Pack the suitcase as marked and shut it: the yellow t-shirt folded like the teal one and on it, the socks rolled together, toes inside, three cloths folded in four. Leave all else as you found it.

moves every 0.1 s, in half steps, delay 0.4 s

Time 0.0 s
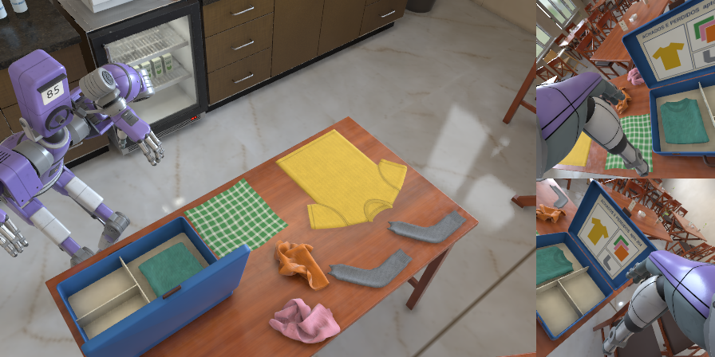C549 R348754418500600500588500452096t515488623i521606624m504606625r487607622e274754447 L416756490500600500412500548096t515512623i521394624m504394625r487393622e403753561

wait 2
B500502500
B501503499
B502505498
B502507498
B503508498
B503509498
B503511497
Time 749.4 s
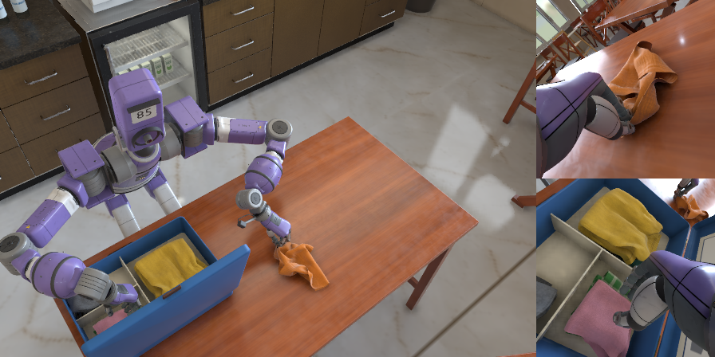C549 R401838409473594480575534557030t515524624i521569625m504569625r487570622e334801432 L522866486508600497406509534000t515460625i522450626m504453626r487453622e519811568

R506482502507510488500 L499466497498510495500
R506486502507510488500 L497466497499512497500
R507486503506508490500 L497468497499512497500
R507488503506508490500 L497468497498510495500
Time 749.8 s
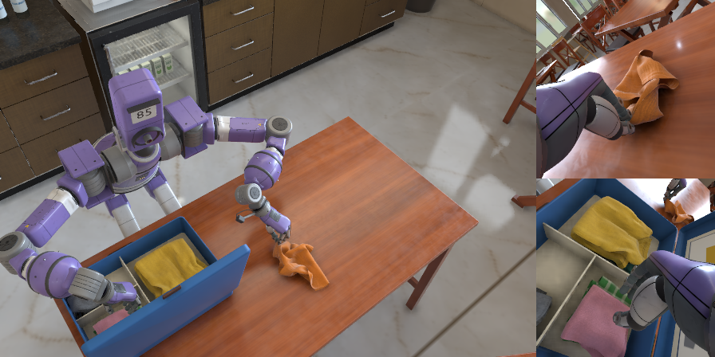C549 R403834410480597486581525554030t515524624i521569625m504569626r487570622e332801433 L522859487511599495408512538000t515460625i522450626m504453626r487453622e519809570

R507488503507508488500 L498468495498510495500
R506492502506508491500 L498474495499510497500
R506496502505506493500 L500482496498506499500e499486502
L501490498498502499500
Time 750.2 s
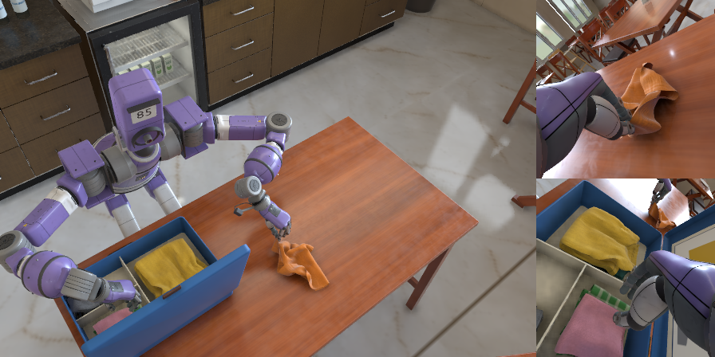C549 R404831411487599492586515549030t515524624i521569625m504569626r487570622e330801434 L521852486514599493412516546000t515460625i522450625m504453626r487453622e519806572

hold
hold
L500500500
hold
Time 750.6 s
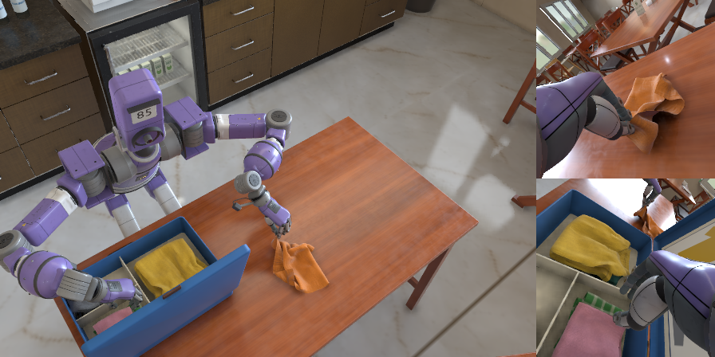C549 R406830411492600496589509546030t515524624i521569625m504569625r487570622e329801434 L521848485515598491415517550000t515460625i522450625m504453626r487453622e519804573

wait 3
R502498501501502496500 L501482496499504497500
R504494501503506493500 L502462490498508495500
R506492502504510489500 L502446486494512493500
R507492503505510487500 L502436484493514491500
R507494505506510485500 L500430485493514491500
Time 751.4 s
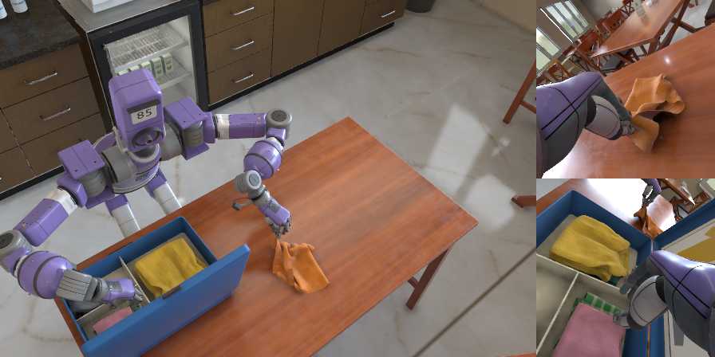C549 R406830411493600496589507545030t515524624i521569625m504569626r487570622e329801435 L521846484516598491416518551000t515460625i522450625m504453626r487453622e519804573

R507494505506512485500 L495430485495514491500
R507496503506512485500 L492430488493514491500
R507496503506512485500 L491432490493514491500e499476508
R509496504505510487500 L486432492490514492500
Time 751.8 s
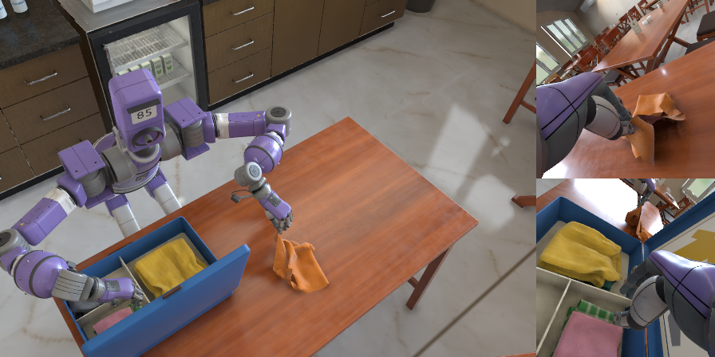C549 R408828412503600500592497539030t515524624i521569625m504569626r487570622e326802436 L521833481520597484422526557000t515460625i521451625m504453626r487453622e519800574

R509494506503510486500 L482432491490514492500
R509496506503512486500 L482434491490514492500
R509498504503512486500 L480434490490516492500
R509498504503510486500 L478432491490516492500
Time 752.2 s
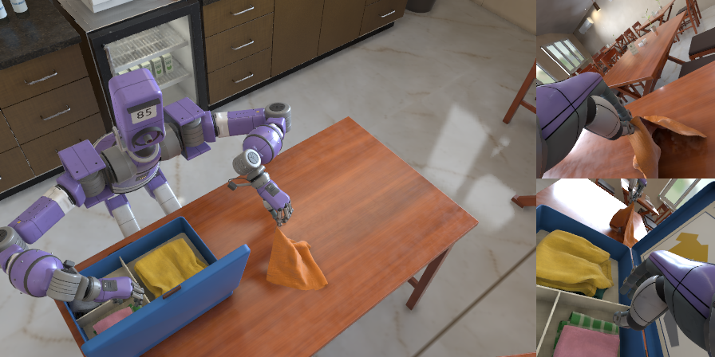C549 R410827413513599504594486530030t515524624i521569625m504569626r487570622e322802439 L519817478525594476431534564000t514460625i521451625m504453626r487453622e518796575

R510498506503510486500 L478434491490516492500
R510500506503512486500 L479434494490516492500e495476502
R510502506503512486500 L479434494492516493500
R509502506502512486500 L477434497491516494500
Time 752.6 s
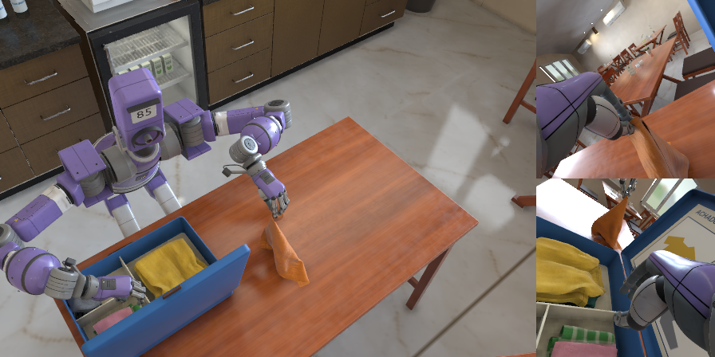C549 R412826414524597505594475522030t515524624i521569625m504569626r487570622e318803441 L515802476527590467441543568000t514460625i521451625m504453626r487453622e518793574

R509502506502510486500 L477436499490516494500
R510500506502510484500 L476434501490516494500
R510500506502510484500 L475434503489516496500
R509500506501510487500 L478448502491514496500
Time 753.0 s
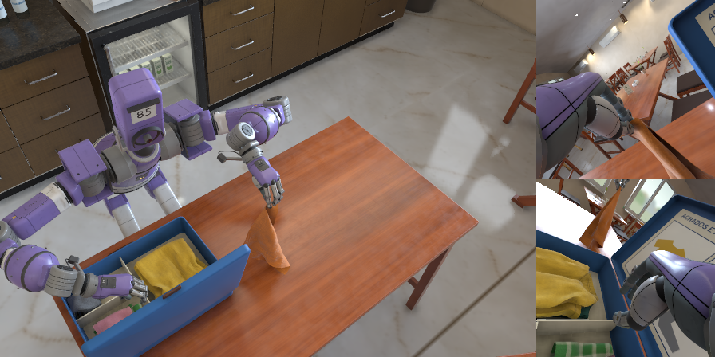C549 R415826416533594505593466513030t515524624i521569625m504569626r487570622e315803444 L511789474528587459451550572000t514460625i521451625m504453626r487453622e517789574

R507502505499508491500 L484464502495510496500
L493482501496506499500
R502500501501500498500 L498494499498502499500
hold
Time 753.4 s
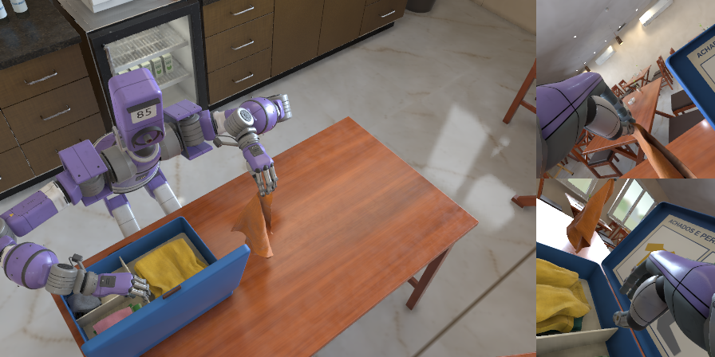C549 R417826417544590503589456506030t515524624i521569625m504569626r487570622e311803447 L505775474526582449462557573000t514460625i521451625m504452626r487453622e517786575

hold
hold
hold
hold
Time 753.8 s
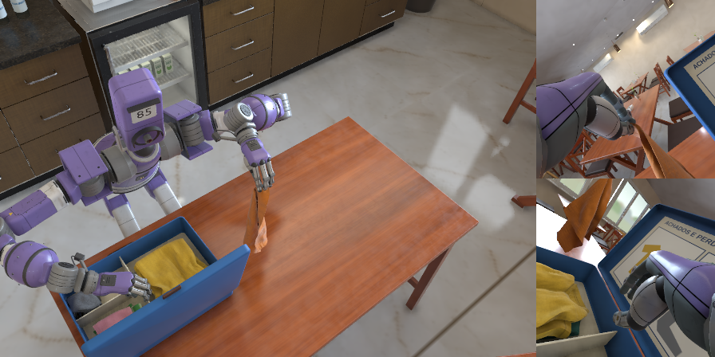C549 R418826417547588502588453504030t515524624i521569625m504569626r487570622e310803448 L504771474525581447465559573000t514460625i521452625m504452626r487453622e517785574

hold
hold
B499501500
B497504500
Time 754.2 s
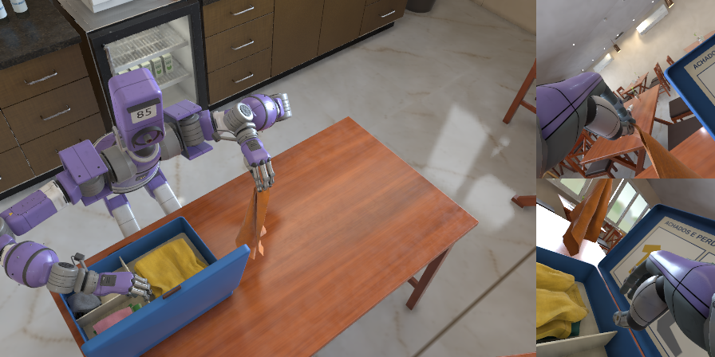C549 R418826417547588502588453504030t515524624i521569625m504569626r487570622e310803448 L504771474525581447465559573000t514460625i521452625m504452626r487453622e517785574

B492508500
B487514501
B483519501
B479524501
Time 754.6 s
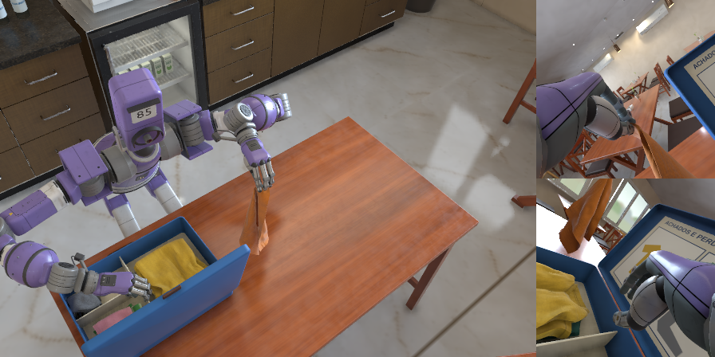C549 R418826418547588502588453504030t515524624i521569625m504569626r487570622e310803449 L504772475526581447465559573000t514460625i521452625m504452626r487453622e517785575

B475527501
B472531501
B470533501
B468535501
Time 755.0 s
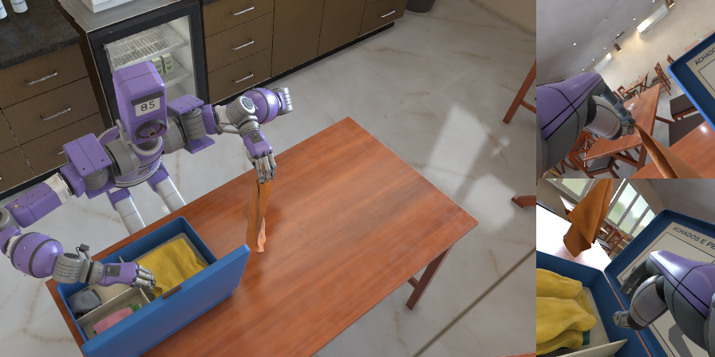C549 R420826428547588502588453504030t515524624i521569625m504569626r487570622e312803459 L506771485526581447465559573000t514460625i521452625m504452626r487453622e519785586

B468536501
B468535501
B468535501
B470533501
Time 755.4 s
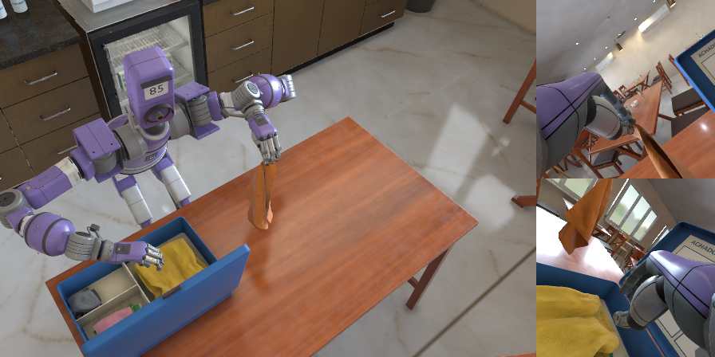C549 R424826448547588502588453504030t515524624i521569625m504569626r487570622e316803478 L510772505526581447465559573000t514460625i521452625m504452626r487453622e522785606

B472531501
B475528501
B478525501
L500500500 B482520500
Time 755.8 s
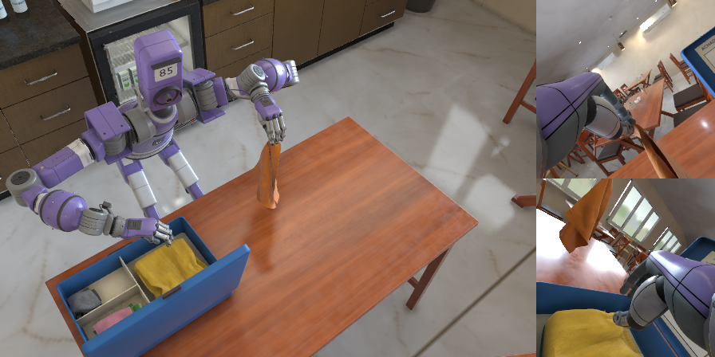C549 R428826466547588502588453504030t515524624i521569625m504569626r487570622e319803493 L513771524526581447465559573000t514460625i521452625m504452626r487453622e525785621

B486516500
B490510500
B495505501
hold
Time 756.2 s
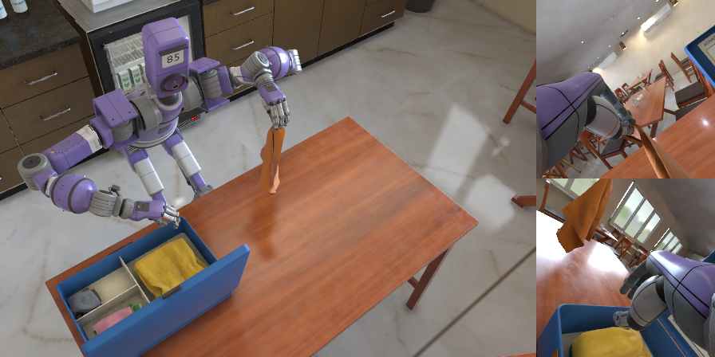C549 R432826483547588502588453505030t515524624i521569625m504569626r487570622e323803513 L517771541526581447465559572000t514460625i521452625m504452626r487453622e528785641

hold
hold
hold
hold
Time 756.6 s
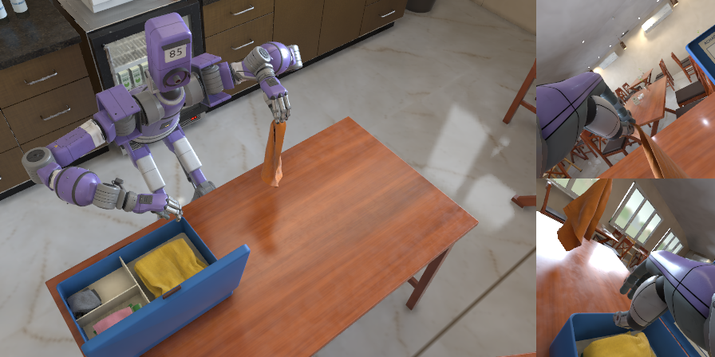C549 R432826487547588502588453505030t515524624i521569625m504569626r487570622e324803516 L517771545526581447465559572000t514460625i521452625m504452626r487453622e529785645

hold
hold
hold
hold
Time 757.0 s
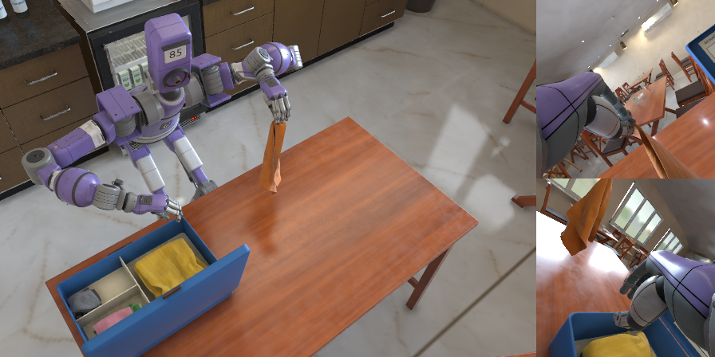C549 R432826487547588503588453505030t515524624i521569625m504569626r487570622e324803516 L517771545526581447464559573000t514460625i521452625m504452626r487453622e529785645

hold
hold
hold
hold
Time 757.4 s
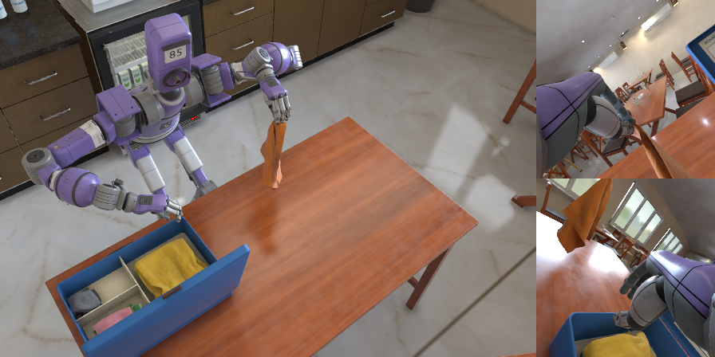C549 R432826487547588503588453505030t515524624i521569625m504569626r487570622e324803516 L517771545526581447464559573000t514460625i521452625m504452626r487453622e529785645

hold
hold
hold
hold
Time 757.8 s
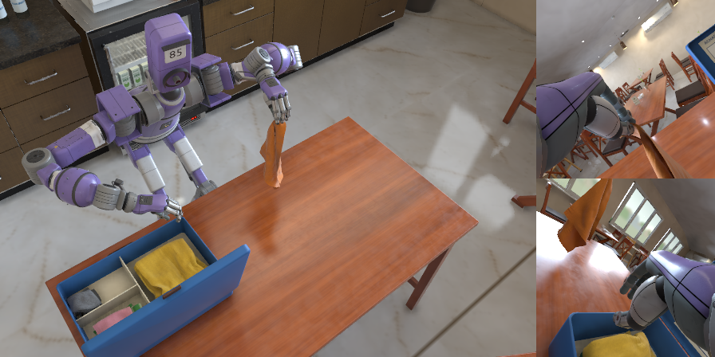C549 R432826487547588503588453505030t515524624i521569625m504569626r487570622e324803516 L517771545526581447464559573000t514460625i521452625m504452626r487453622e529785645

hold
hold
hold
hold
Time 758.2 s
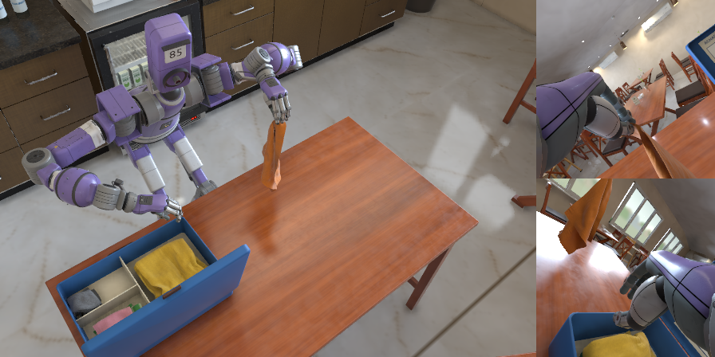C549 R432826487547588503588453505030t515524624i521569625m504569626r487570622e324803516 L517771545526581447464559573000t514460625i521452625m504452626r487453622e529785645

hold
hold
hold
hold
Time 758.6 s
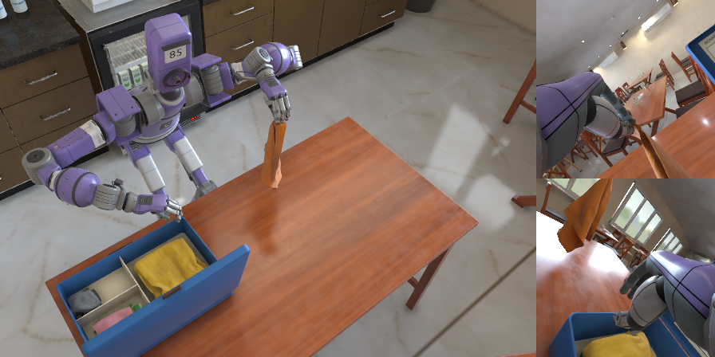C549 R432826487547588503588453505030t515524624i521569625m504569626r487570622e324803516 L517771545526581447464559573000t514460625i521452625m504452626r487453622e529785645

hold
hold
hold
hold
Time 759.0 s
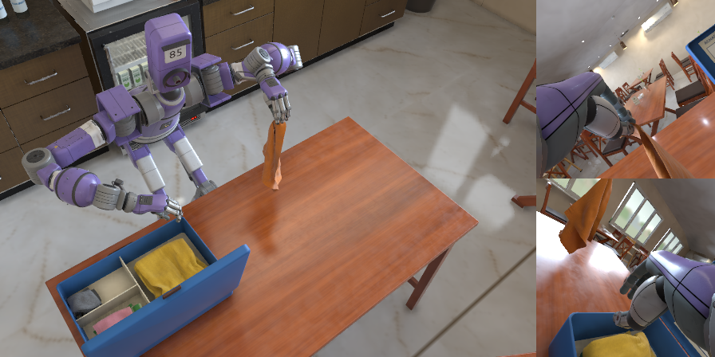C549 R432826487547588503588453505030t515524624i521569625m504569626r487570622e324803516 L517771545526581447464559573000t514460625i521452625m504452626r487453622e529785645

hold
hold
hold
hold
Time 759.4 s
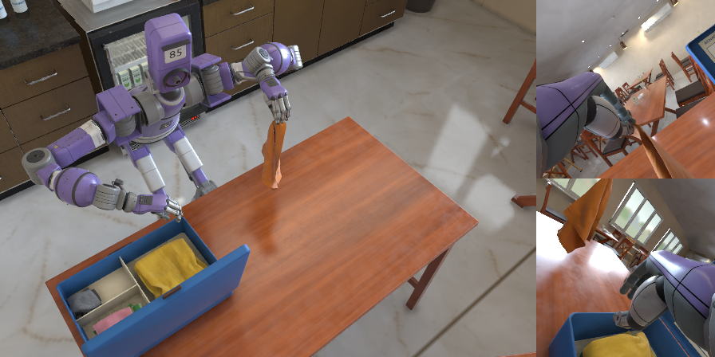C549 R432826487547588503588453505030t515524624i521569625m504569626r487570622e324803516 L517771545526581447464559573000t514460625i521452625m504452626r487453622e529785645

hold
hold
hold
hold
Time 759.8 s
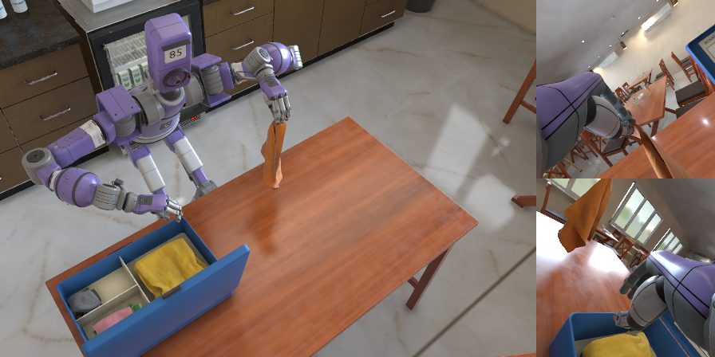C549 R432826487547588503588453505030t515524624i521569625m504569626r487570622e324803516 L517771545526581447464559573000t514460625i521452625m504452626r487453622e529785645

hold
hold
hold
hold
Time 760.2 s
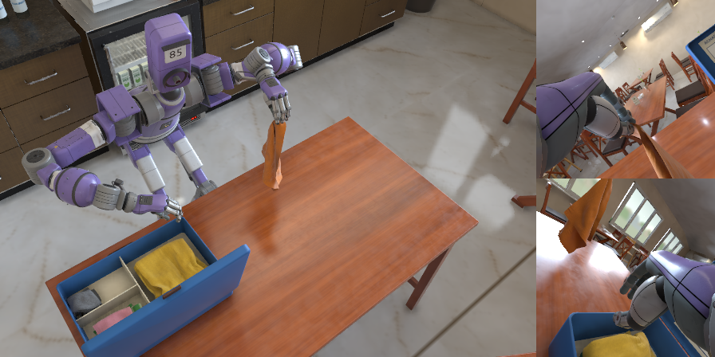C549 R432826487547588503588453505030t515524624i521569625m504569626r487570622e324803516 L517771545526581447464559573000t514460625i521452625m504452626r487453622e529785645

hold
hold
hold
R513496505500508500500t500497500i500503500m500503500r500503500 L501500492500496500500
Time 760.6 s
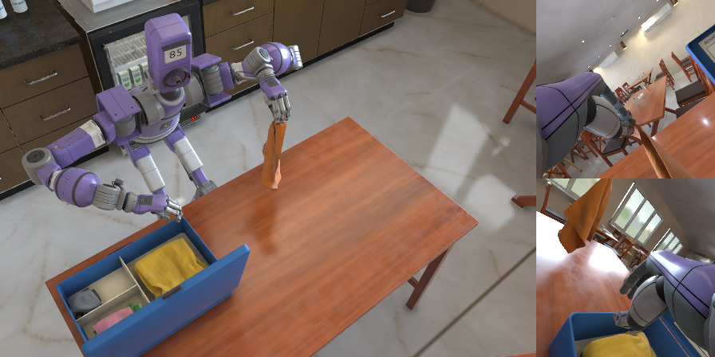C549 R432826487547588503588453505030t515524624i521569625m504569626r487570622e324803516 L517771545526581447464559573000t514460625i521452625m504452626r487453622e529785645

R527492513501518503500t500493500i500507500m500507500r500507500 L501500481500494500500
R540488518501526503500 L502500473500490500500
R547486521499530502500 L505502467500488500500
R549484524499532502500 L503500467500486500500
R549484524501532503500 L503500467500486500500
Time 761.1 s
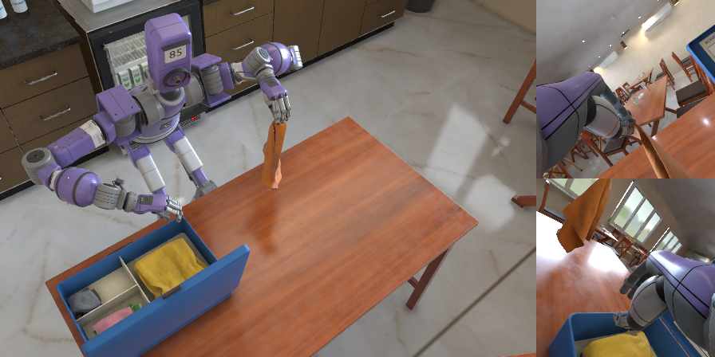C549 R434826488547588501588453501033t515523624i521571625m504571626r487571622e325803516 L517771544527581448463559572000t514460625i521451625m504452626r487453622e529784643

R546486521501534503500 L502500468500488500500
R546486519500534500500 L504500469500488500500
R546486519500534500500 L504500469500486500500
R543488517499534502500e577496460 L503500471500486500500
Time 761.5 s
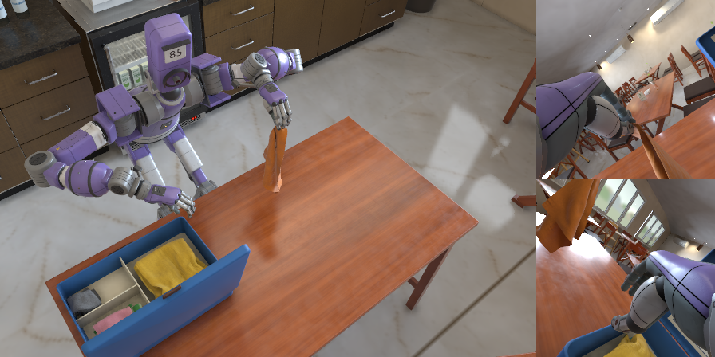C549 R444823492543590491588456481044t514518624i521576625m504576626r487576622e330803511 L518771537531581450456559568000t514460625i521451625m504453626r487453622e529781633

R540490518499534502500e582492462 L502500473498488499500
R538492518502532501500 L502498475498488499500
R534494516509528495500 L502500475501490498500
R531498515518522488500 L499500476501492498500
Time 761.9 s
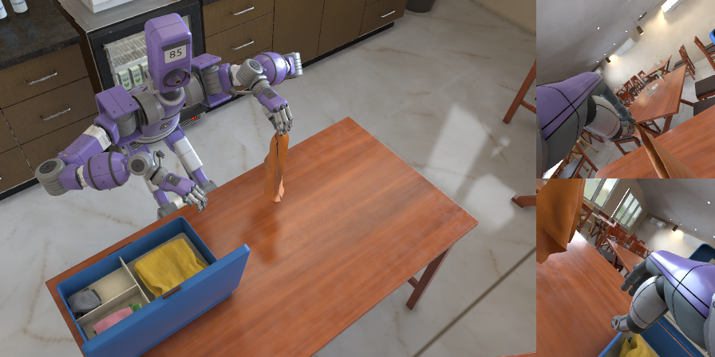C549 R454820496539590481581457460044t515518624i521576625m504576626r487577622e344804502 L519772530536581454450558564000t514460625i521451625m504453626r487453622e528779624

R529500514521518485500 L500500478500492500500
R530498512521518485500 L501498477498492499500e489486478
R532498513522518483500 L503500477500492500500e491490479
R527500513522516483500 L502500479500494500500e491492479
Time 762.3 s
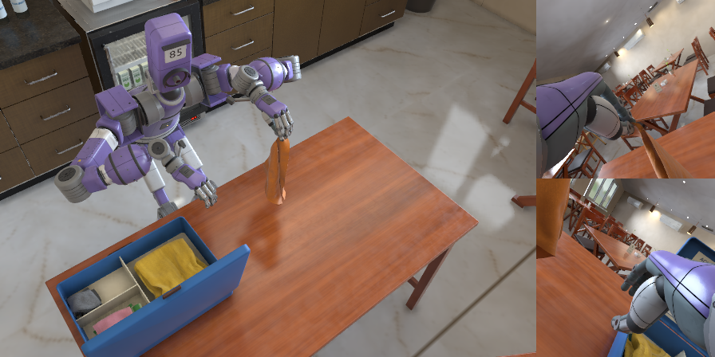C549 R462818500536590477569458441044t515518624i521576625m504576626r487577622e360803497 L520772525540581457445559559000t514460625i521451625m504453626r487453622e526777617

R527500513522516483500 L500500478500494500500e491496475
R527498513522518483500 L500500478500494500500e490494477
R525498512522518483500 L502500479500494500500e490496477
R525500512522518483500 L502500479498492499500e490496477
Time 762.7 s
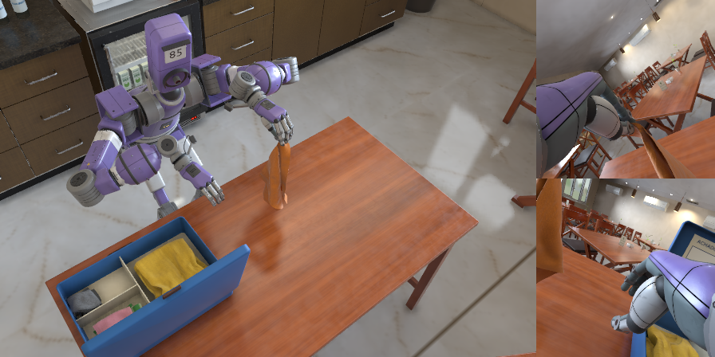C549 R468818503545589487555461426044t515518624i521576625m504576626r487577622e368806495 L520771520542581460442559556000t514460625i521451625m504453625r487453622e524775612

R526502510521516485500 L501500481498492499500
R523500512521516485500 L501500481500494500500
R523500513522518483500 L501500481500494500500
R523500512522518483500e530512501 L500500483500494500500
